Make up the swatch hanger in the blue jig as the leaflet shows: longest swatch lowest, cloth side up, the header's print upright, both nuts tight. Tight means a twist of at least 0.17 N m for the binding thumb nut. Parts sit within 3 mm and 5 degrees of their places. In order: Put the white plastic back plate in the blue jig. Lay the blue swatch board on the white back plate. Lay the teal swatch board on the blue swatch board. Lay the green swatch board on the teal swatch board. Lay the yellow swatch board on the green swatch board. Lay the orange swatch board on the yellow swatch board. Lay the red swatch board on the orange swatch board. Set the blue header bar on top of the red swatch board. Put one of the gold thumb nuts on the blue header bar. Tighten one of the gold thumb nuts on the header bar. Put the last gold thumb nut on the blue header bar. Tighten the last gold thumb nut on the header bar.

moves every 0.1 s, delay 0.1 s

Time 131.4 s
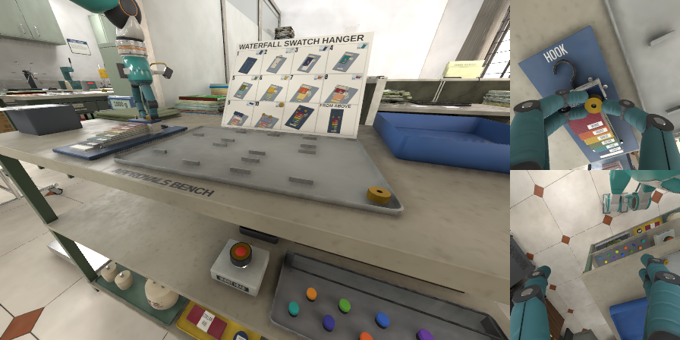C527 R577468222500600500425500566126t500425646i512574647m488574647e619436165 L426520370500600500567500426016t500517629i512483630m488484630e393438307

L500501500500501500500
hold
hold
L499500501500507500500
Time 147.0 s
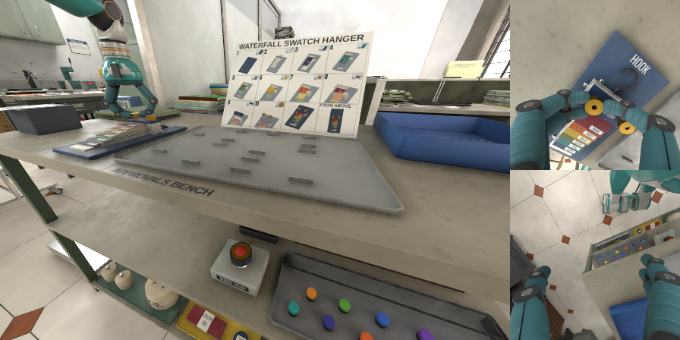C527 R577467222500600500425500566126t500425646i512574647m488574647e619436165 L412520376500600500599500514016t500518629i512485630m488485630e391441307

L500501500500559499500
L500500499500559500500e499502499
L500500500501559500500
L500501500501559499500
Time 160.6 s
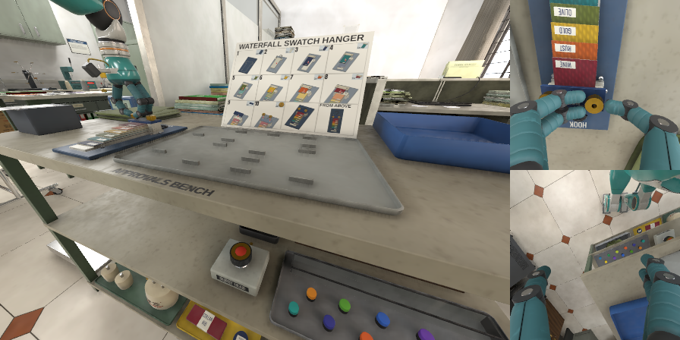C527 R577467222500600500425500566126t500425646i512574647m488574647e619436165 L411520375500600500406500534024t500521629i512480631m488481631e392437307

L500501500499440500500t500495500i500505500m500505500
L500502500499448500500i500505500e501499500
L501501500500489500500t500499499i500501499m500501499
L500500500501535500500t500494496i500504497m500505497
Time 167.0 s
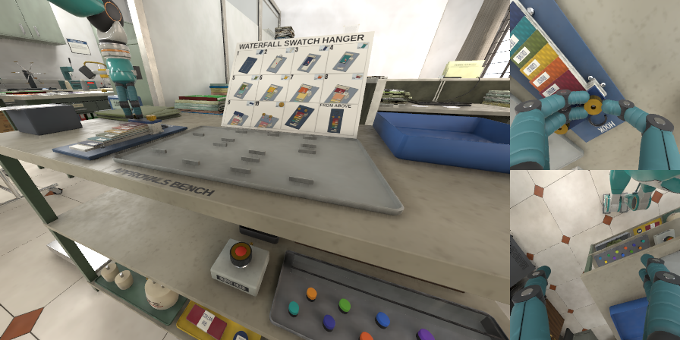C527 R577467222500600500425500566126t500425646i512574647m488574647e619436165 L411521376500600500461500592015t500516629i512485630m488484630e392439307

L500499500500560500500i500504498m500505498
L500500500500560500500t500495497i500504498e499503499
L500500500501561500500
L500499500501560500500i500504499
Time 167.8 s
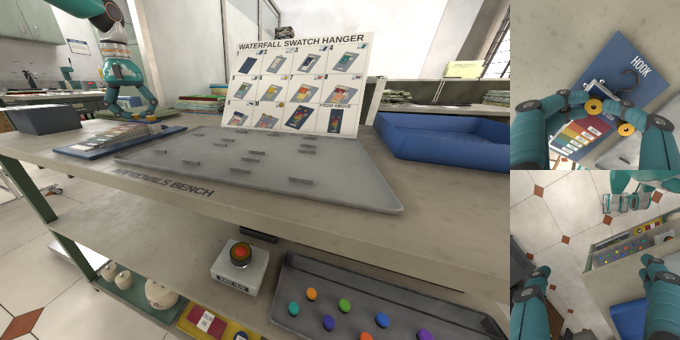C527 R577467222500600500425500566126t500425646i512574647m488574647e619436165 L412521376500600500596500529016t500517630i512485630m488484630e391441307

L500500500500560499500t500495497
L499500500500560499500
L499500500501561500500e498503498
L499500500501560500500
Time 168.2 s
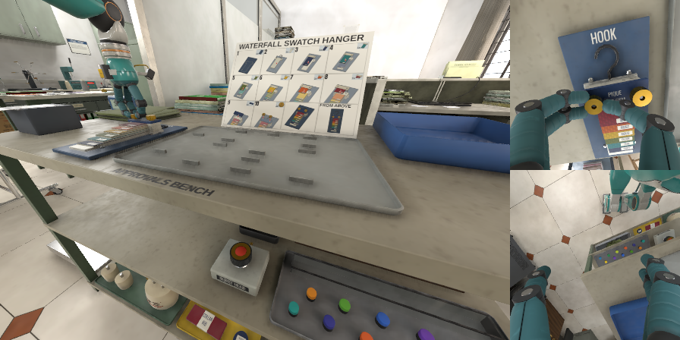C527 R577467222500600500425500566126t500425646i512574647m488574647e619436165 L412521375500600500582500443016t500518630i512485630m488484630e391442307

L499499500500559500500
L499499500500556500500e499504500
L500500501500536500500
L500499501500513499500
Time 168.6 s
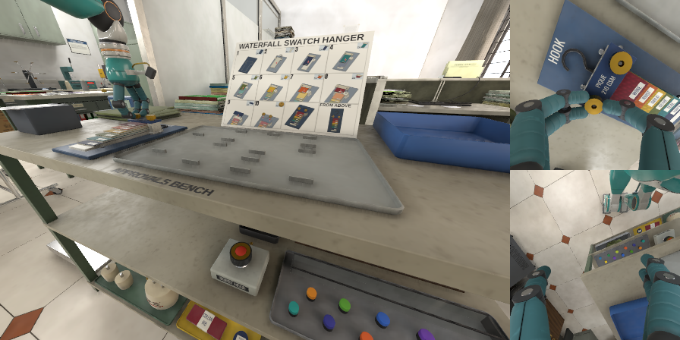C527 R577467222500600500425500566126t500425646i512574647m488574647e619436165 L412521375500600500509500400016t500518629i512485630m488484630e390443306

hold
hold
L500499501500476500500t500496498i500502499m500503499
L500498501500452500500t500499499i500501499m500501499
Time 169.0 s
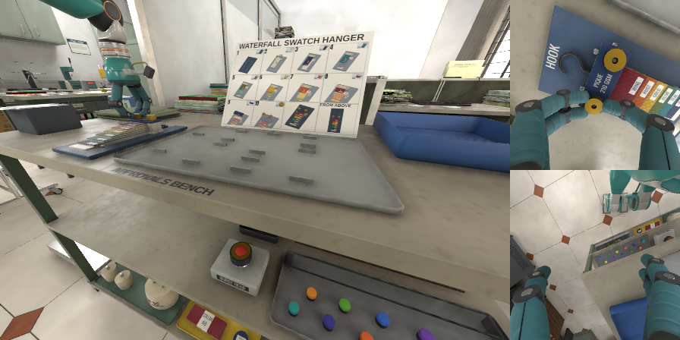C527 R577467222500600500425500566126t500425646i512574647m488574647e619436165 L412520375500600500501500400016t500518629i512485630m488484630e390443306

L500497501499441501500t500501500i500499500m500499500e501498501
L500497501499441500500t500502500i500498500m500498500
L500498501500441500500t500503500i500497500m500497500
L500500500500442500500i500497500e501498501
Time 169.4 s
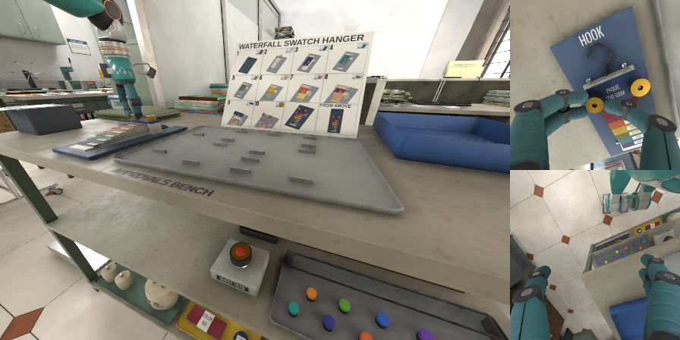C527 R577467222500600500425500566126t500425646i512574647m488574647e619436165 L412520375500600500568500427019t500520630i512484630m488483630e390442306

L501500500499442500500
L500500501499443500500i500498500m500499500e501499501
L500500501500443500500m500499500
L500500500500442500500
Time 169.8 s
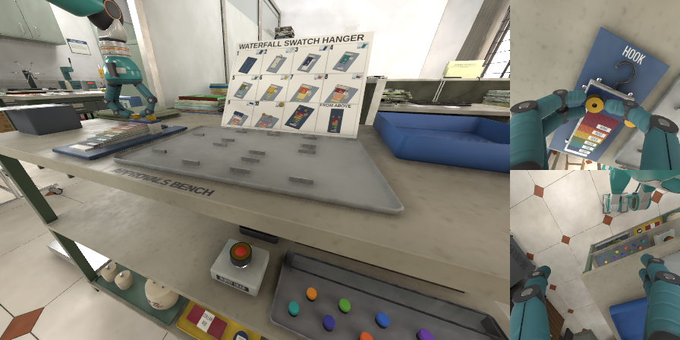C527 R577467222500600500425500566126t500425646i512574647m488574647e619436165 L412520376500600500599500515024t500522630i512481631m488481631e391441307

L500500499499442500500e501499501
L500500500499443500500t500499500
L499500500499442500500
L499500500499442500500e501498501
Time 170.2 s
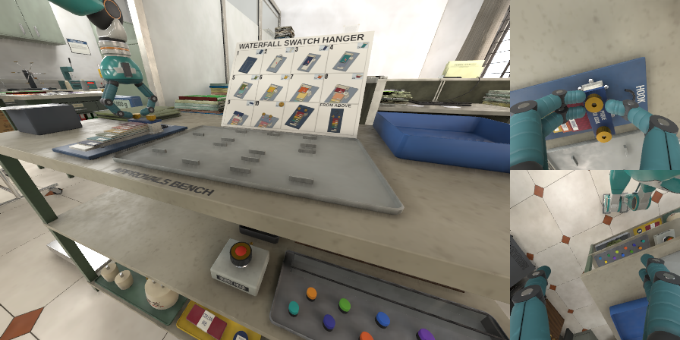C527 R577467222500600500425500566126t500425646i512574647m488574647e619436165 L412520376500600500553500585024t500521630i512480631m488480631e391440307

L500500500500442501500
L500500500500442501500e500499500
L499500500499443500500
L499500500499443500500
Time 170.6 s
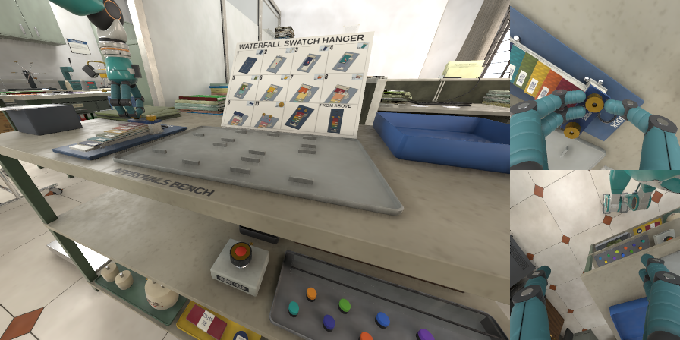C527 R577467222500600500425500566126t500425646i512574647m488574647e619436165 L411520376500600500470500595024t500521630i512480631m488480631e392439307

L500501500500442500500e501499501
L501501499500442500500
L500500499499442500500
L500501499499443500500t500496500i500504500m500504500e501498500
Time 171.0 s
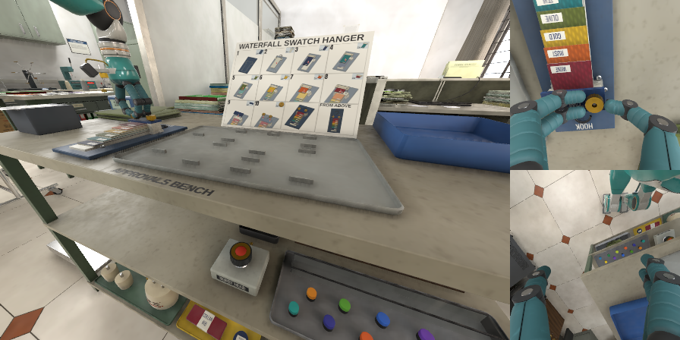C527 R577467222500600500425500566126t500425646i512574647m488574647e619436165 L411520375500600500408500539024t500521630i512480631m488480631e392438307

L500502500500442500500t500495500i500505500m500505500
L500501500500450500500i500505500m500505500
L500500500500489500500t500498498i500501499m500501499
L500500500500531500500t500494496i500504497m500504497e498504500
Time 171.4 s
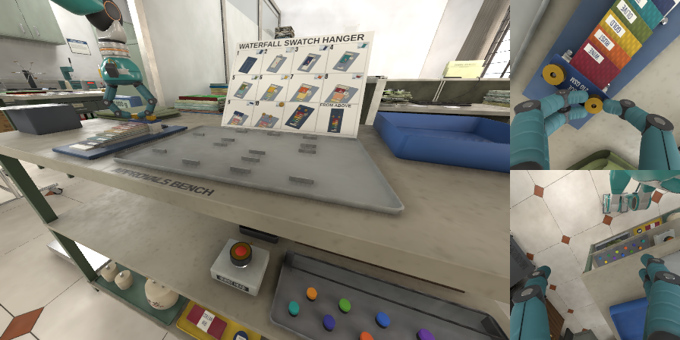C527 R577467222500600500425500566126t500425646i512574647m488574647e619436165 L411520375500600500405500468018t500518630i512483631m488483631e393437307

L500501500500552500500t500491493i500507495m500507495
L500500500500556500500t500492495m500507496
L500500500501556500500t500491495i500508496m500508496e498504499
L500500501501556500500t500491496i500508497m500508497
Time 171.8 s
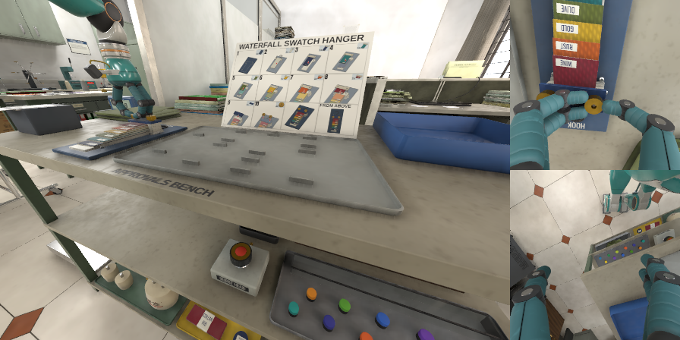C527 R577467222500600500425500566126t500425646i512574647m488574647e619436165 L411521375500600500405500530017t500517628i512484630m488484630e393438307

L500499501501556500500
L500499500500556500500
L500500500500555500500t500492496e499503500
L500500500501556500500i500507497m500507496
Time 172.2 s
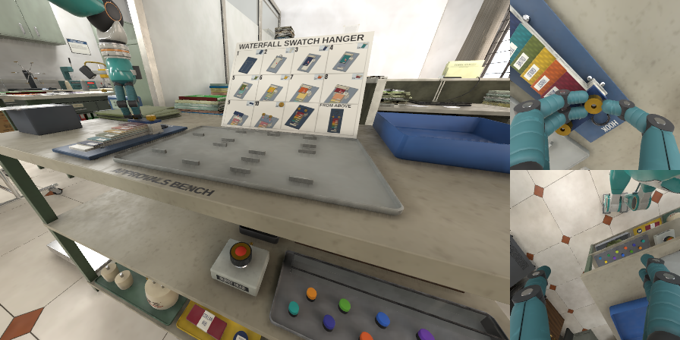C527 R577467222500600500425500566126t500425646i512574647m488574647e619436165 L411521376500600499467501594016t500517629i512484630m488484630e392438307

L500500500501556500500t500493497m500507497
L500500500501556500500i500506497e498504499
L500500500501556500500t500494497m500506497
L500500500501552500500
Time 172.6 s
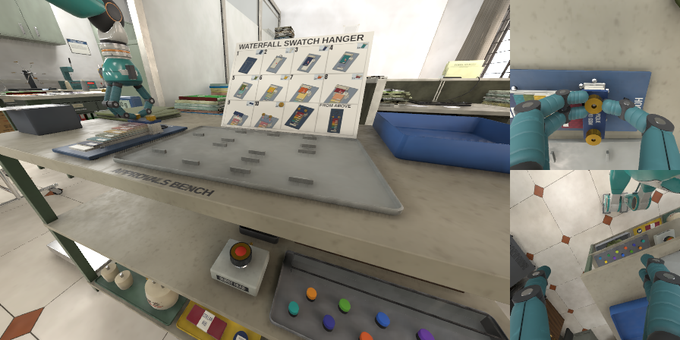C527 R577467222500600500425500566126t500425646i512574647m488574647e619436165 L412521376500600500548500588017t500517629i512484630m488484631e392440307

L500500500500532500500
L500500501500512500500
Li500505498
hold
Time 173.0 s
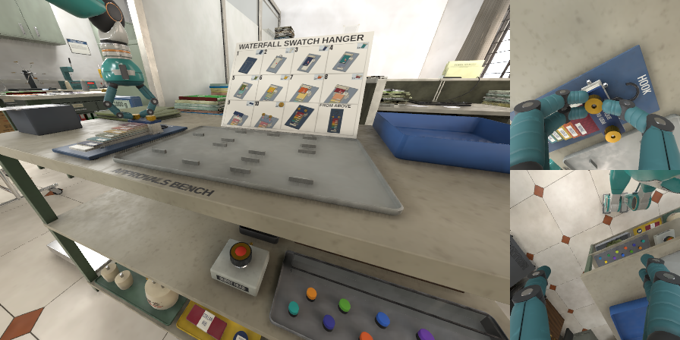C527 R577467222500600500425500566126t500425646i512574647m488574647e619436165 L412521376499600499578501562017t500517629i512484630m488484630e392440307

Lt500492496i500506497m500507497
L499499500t500488493i500510495m500510494
Lt500487493i500511495m500511494
Lm500512494
L499499500500502499500t500487493i500512494
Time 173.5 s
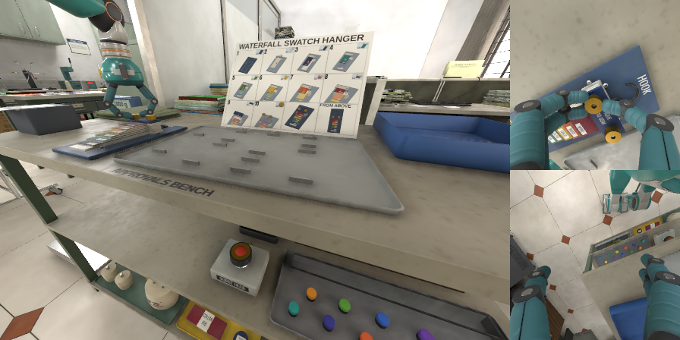C527 R577467222500600500425500566126t500425646i512574647m488574647e619436165 L412521376499600500578501563016t500517629i512484630m488484630e392440307

L499499500500515499500
L500500500501530500500e498504499
L500500500501537500500
L500500500500537499500
